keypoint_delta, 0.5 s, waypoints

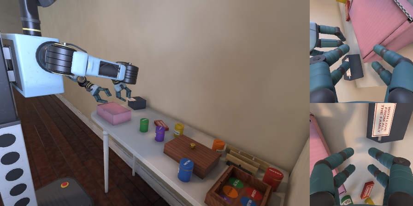R -183 338 1059, 39 88 28, 69 -48 55, 24, tips 19 -21 131, 19 20 131, -19 20 131, -19 -20 131. L -319 353 1052, 87 45 -20, -47 88 -9, 41, tips 19 29 131, 19 -29 131, -19 -29 131, -19 29 131. Base. Camera 1217, 3 32 95, 100 -10 0

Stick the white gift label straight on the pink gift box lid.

R469515566532485525532464520t500500500i500501500m500501500r500500500 L500502499496507500503493502t501508500i500500500m500500500r500500500 B500500500
